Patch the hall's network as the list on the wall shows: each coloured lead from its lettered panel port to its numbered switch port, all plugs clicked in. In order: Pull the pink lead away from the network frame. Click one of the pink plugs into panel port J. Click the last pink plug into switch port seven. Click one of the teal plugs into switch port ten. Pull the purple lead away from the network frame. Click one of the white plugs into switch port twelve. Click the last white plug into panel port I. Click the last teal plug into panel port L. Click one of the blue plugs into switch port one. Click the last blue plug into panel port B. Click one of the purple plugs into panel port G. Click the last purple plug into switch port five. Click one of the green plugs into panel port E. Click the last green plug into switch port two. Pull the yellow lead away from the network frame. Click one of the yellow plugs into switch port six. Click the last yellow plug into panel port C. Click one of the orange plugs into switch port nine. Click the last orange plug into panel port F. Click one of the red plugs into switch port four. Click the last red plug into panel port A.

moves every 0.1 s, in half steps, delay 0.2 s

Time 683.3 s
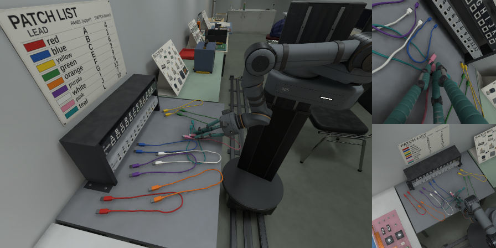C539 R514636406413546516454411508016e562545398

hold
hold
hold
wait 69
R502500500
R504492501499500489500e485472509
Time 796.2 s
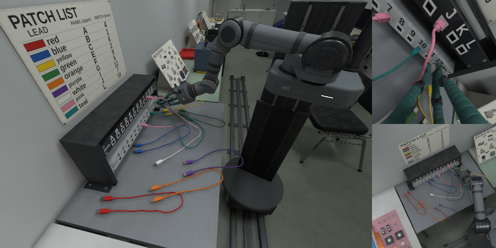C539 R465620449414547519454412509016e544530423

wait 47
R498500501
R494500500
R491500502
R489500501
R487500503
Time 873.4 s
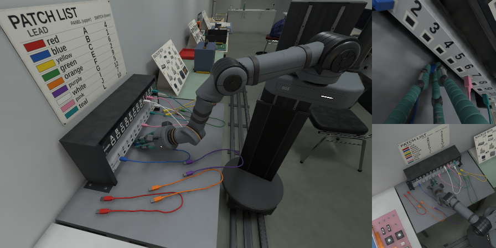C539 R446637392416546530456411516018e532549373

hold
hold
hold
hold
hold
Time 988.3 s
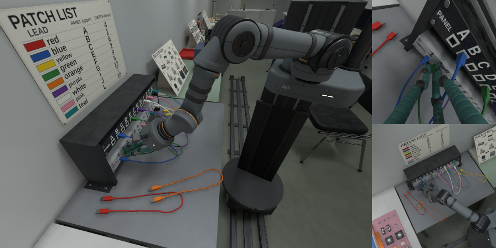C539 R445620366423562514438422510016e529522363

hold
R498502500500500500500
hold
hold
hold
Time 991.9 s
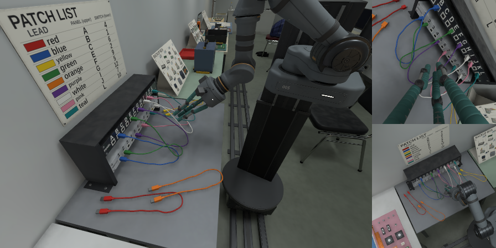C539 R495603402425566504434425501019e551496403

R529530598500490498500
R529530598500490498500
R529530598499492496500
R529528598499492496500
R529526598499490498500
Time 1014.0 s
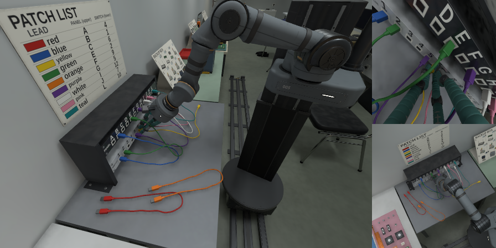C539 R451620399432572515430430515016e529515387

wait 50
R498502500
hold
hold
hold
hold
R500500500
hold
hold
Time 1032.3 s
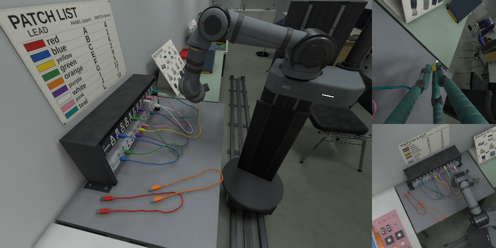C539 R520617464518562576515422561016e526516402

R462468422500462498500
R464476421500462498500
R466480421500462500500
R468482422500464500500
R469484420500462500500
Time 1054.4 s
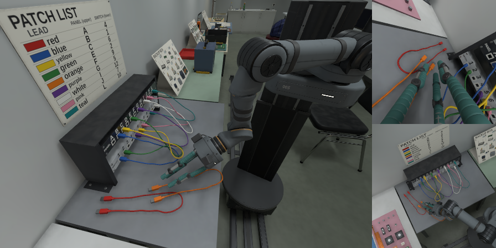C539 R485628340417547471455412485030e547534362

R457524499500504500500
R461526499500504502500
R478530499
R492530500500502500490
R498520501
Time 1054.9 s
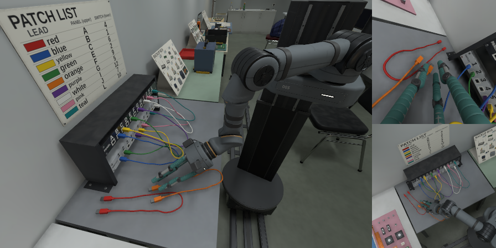C539 R475634339415546473456411486030e544541361

R500510502
hold
R500506502
R500506502502500499480
hold
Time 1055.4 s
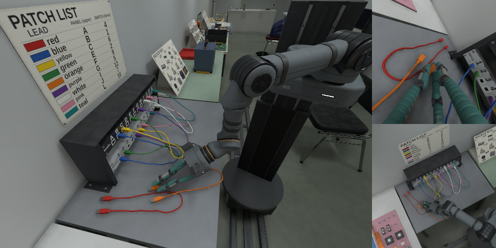C539 R475636339415546473456411486020e544544361

hold
hold
hold
hold
hold
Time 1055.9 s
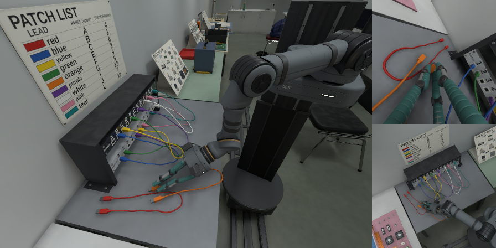C539 R475637339415546473456411486016e544544361

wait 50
R518488509
R539468516
R549438518
R548420522500502500500
R531410526500504500500
R514408534500508502500
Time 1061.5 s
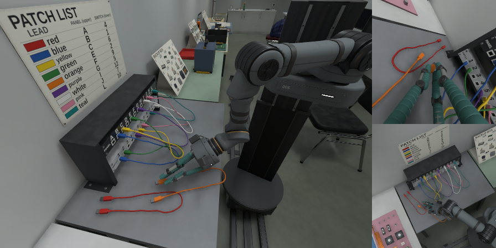C539 R483628342416547474455412485016e547536362

R506424559500514502500
R505444586500520502500
R506464600500522500500
R504478606500524500500
R506484609500524502500
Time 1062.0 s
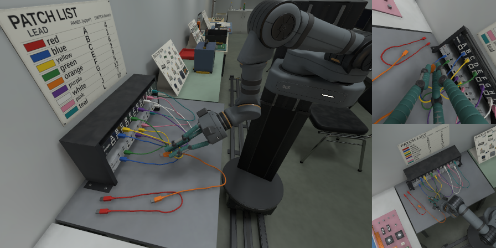C539 R487608361413547486454412492016e552514372

R508484609500526502500
R508484607500526500500
R508486607502524500500
R504488606502524500500e490490555
R502492606500524500500e486492556
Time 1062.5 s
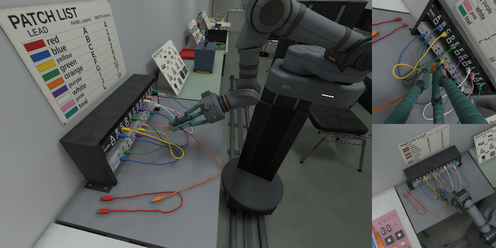C539 R489603390412547505454411502016e553510386

R493506587500520500500
R483520566500514500500
R467532548500508500500
R451540537500504500500
R440542532
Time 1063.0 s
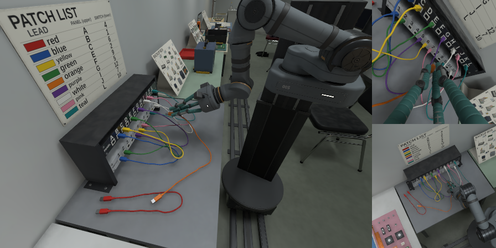C539 R487605411413546519455411510016e549511397

R439540530
R441536529
R443532529
R450528527
R459522523
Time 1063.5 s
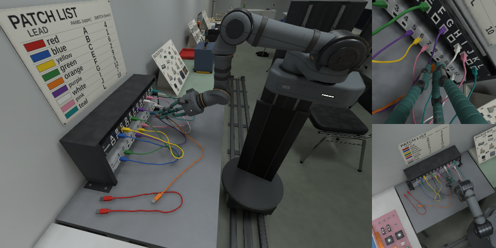C539 R471616419414546520455411510016e540522402

R478514513500500498500
R493504504
hold
hold
hold
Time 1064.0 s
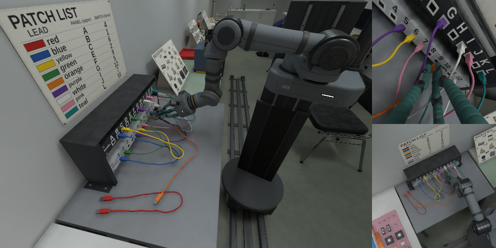C539 R464620423414547520454412510016e536527405

hold
R495498503500498500500
R490498506500494502500
R486498505
R489500503
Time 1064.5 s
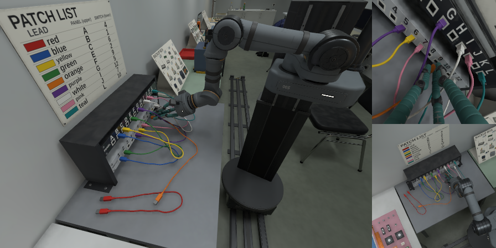C539 R463620423413546518454411509016e536527407

R491500502
R491498502
hold
R495498503500500500500
hold
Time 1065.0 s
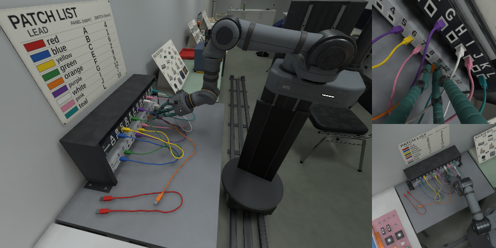C539 R461620424413547517454412509016e535527407

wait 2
R493500502
R491500504
R486500505
R484500504
R484498504
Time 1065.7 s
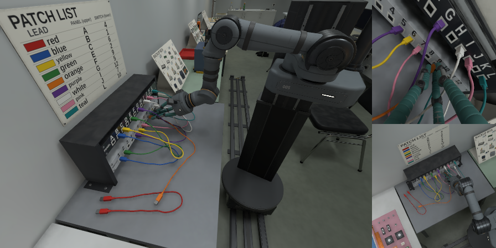C539 R460620424413547517454412509016e534527407

R482498506
R478498505
R478498507
R476500506
R478500505
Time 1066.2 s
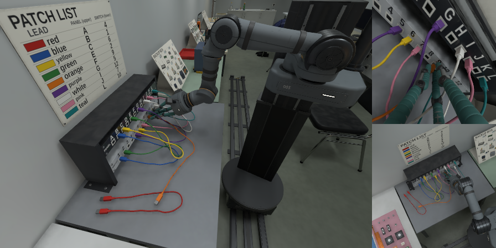C539 R460620424414548517453412509016e534527407

R480500505
R478500507
R473500508
R471500507
R473500508
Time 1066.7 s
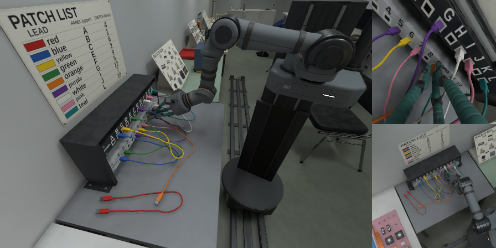C539 R458620424414548517453412509016e533527407

R473498508
R471498507
R469498509
R467498508
R494506500500500500500
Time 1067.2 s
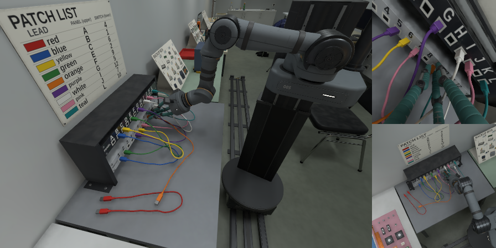C539 R457620425414548517453412510016e533527407

hold
hold
hold
hold
hold
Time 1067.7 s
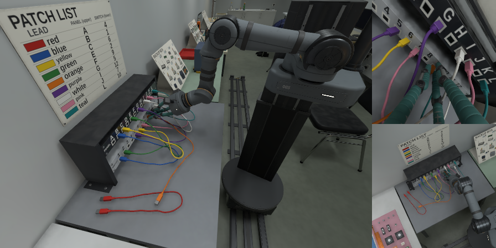C539 R457620425414548517453412509016e533527407

hold
hold
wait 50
R498502500
hold
hold
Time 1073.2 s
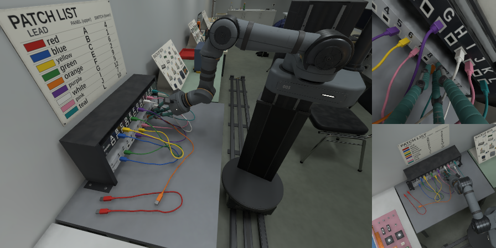C539 R457620425414548518453412510016e533527407

hold
R498502501500500500510
R498502501500500500507
hold
hold
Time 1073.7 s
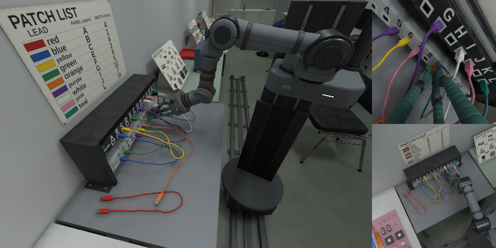C539 R458620425414548518453412509020e533527407

hold
R511494497
R533482494499500498500
R559468488
R579456483
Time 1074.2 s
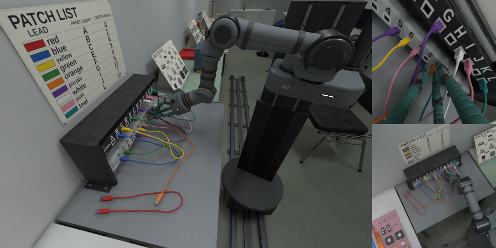C539 R461618424414549517452413510023e535524407

R589450481
R591448482
R587450481
R583454480500498500507
R566464477500496500500
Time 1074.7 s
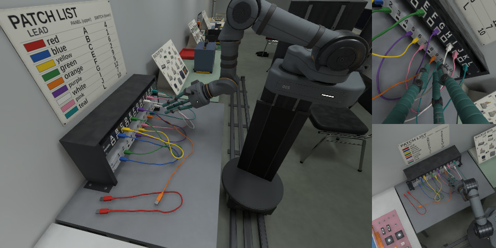C539 R481606420415549517452413510023e545513406

R541480475502492500500
R517496465502484499500
R501506449501476496500
R493510438501470494500
R493512430503466495500
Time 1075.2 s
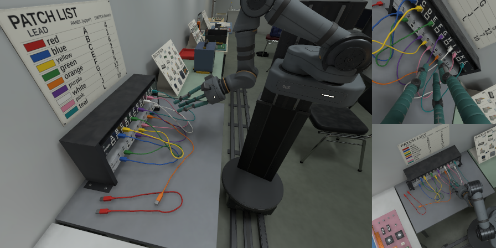C539 R494600412414550510451413505030e554505406

R494514426503464495500
R494514426503462495500
R493514428501462494500
R493514428502462492500
R493514428504462493500
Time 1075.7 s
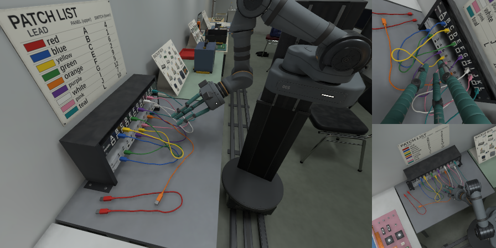C539 R492604393417554484448416485030e552505406

R494514426503462495500
R495514429501464494500
R495512429501464494500
R495512429501464494500
R495514429503464495500
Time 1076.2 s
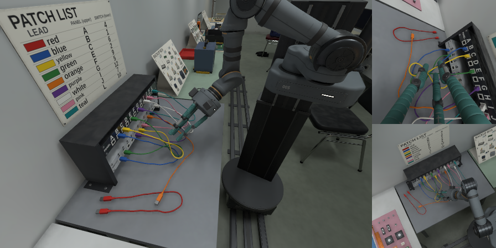C539 R490608373430559460452420465030e546505403

R495514429504462493500
R495514431502462492500
R494514433501464494500
R494512433503466495500
R497510437503468495500
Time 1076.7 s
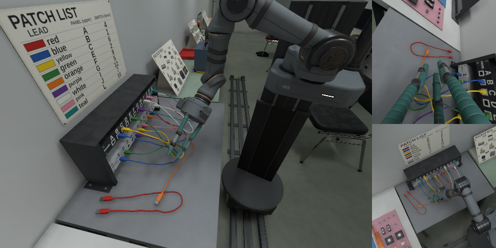C539 R488612352454565439463424447030e535506395

R496510450501474496500
R487522468500482498500
R477538486500490498500
R469554499500496500500
R466560506
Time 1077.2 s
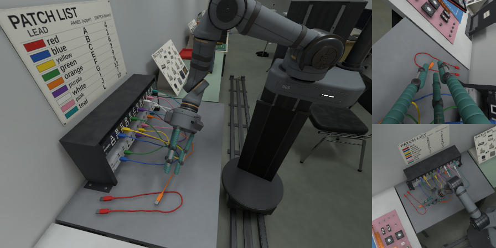C539 R486618340470567432473426438030e526512389

R474544506
R489518503
hold
R502498500500500500500
hold
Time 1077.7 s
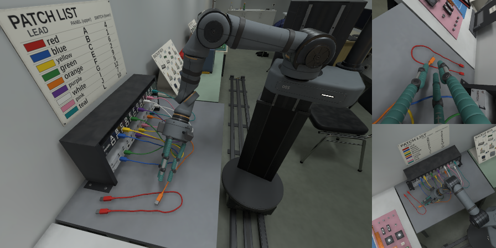C539 R481627341470567432474426438030e521521390

hold
R494510482
R488522464500500502500
R486532457
R487534462
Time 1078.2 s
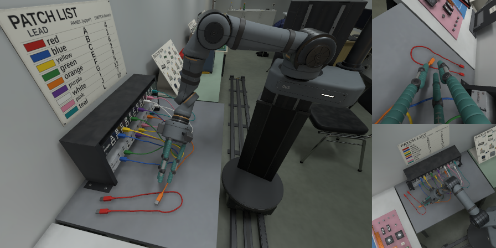C539 R480628339471567432474426438030e521522389

R491532477500500502500
R496530491500500502490
R498520500e507524498
R500510500e504514499
Re500508498
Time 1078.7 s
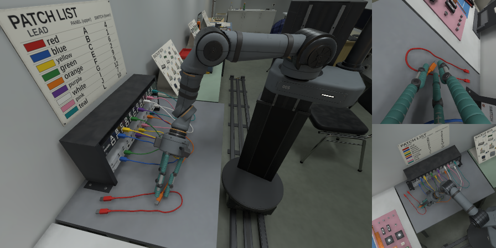C539 R477636332470566431475425439026e520532384

hold
hold
R505506497500500498480
hold
hold
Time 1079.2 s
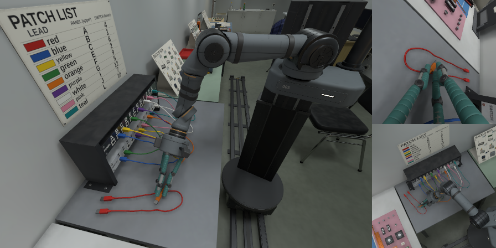C539 R477637332469566431475425439018e520532383

hold
hold
hold
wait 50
R507488498
R509468496
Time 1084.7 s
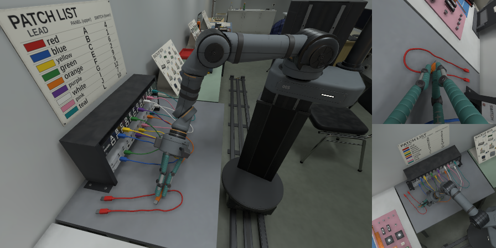C539 R477637332469566432475425439016e520532383

R509444498
R509432498
R509434498
R507444498
R504466499
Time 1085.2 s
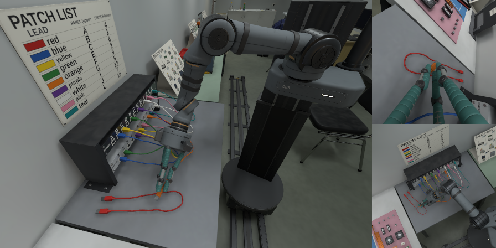C539 R479624332470567432475425438016e523519383

hold
hold
hold
hold
hold
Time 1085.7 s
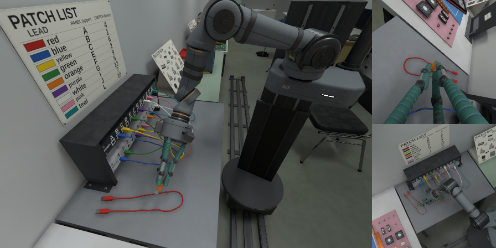C539 R480619331470566431475425439016e524515383

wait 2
R499476504500502500500
R499450512500508500500
R501434527500518500500e540438506
R503432538500526500500e552438507
R503448546500530500500e549448508
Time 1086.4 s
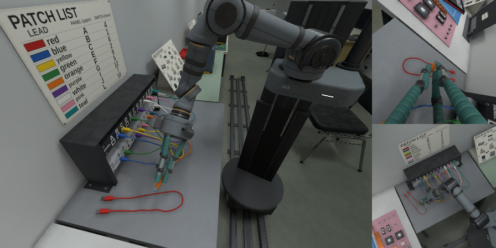C539 R480613333468566432473425439016e526510383

R504470550500534498500e548466506
R503484552500536500500e540476504
R505488553500536500500e543484502
R507488553500538500500e542480498
R507490553500538498500e540486496
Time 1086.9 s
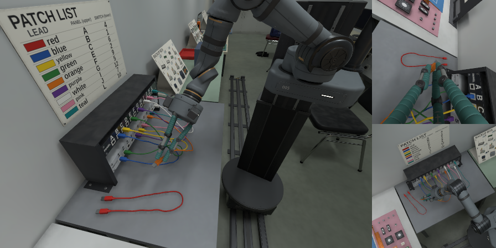C539 R481601346448566446455425451016e541497385

R505488555502536500500
R507490555500536500500
R507488553500538500500
R507490553502538499500
R507490553502536499500
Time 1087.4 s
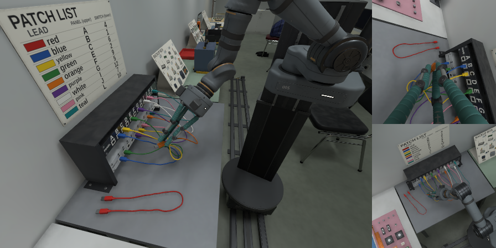C539 R483598361433566466442425470016e551493385

R507488555500536500500
R507488555500538500500
R507488555502538500500
R505488555502538500500
R498488555502538500500
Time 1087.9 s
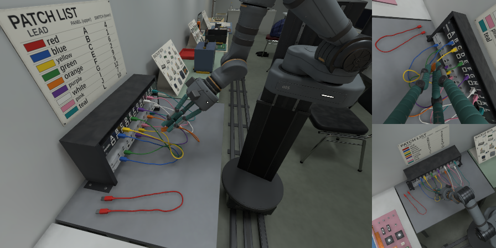C539 R485595376426566490434425491016e559489382

R480488555500534500500
R460490554500530500500
R434496547500520500500
R417502537502512500500
R419510527502506500500
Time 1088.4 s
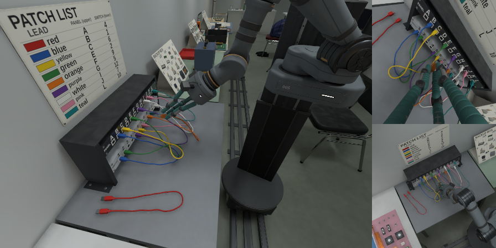C539 R479592391426566513435425511016e557489381

R429518519500502500500
R443522514
R454522511
R472514505
hold
